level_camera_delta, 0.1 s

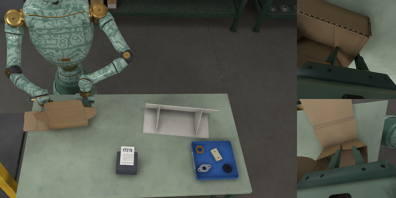R -500 1618 1027, -2 99 16, -15 -16 98, 37. L -286 1640 1044, -7 90 -43, 97 16 17, 49. Base. Camera 1699, 6 81 58, 100 -7 0

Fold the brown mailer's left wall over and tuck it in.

R499509501500500500501 L504518500504501488491 B500500500
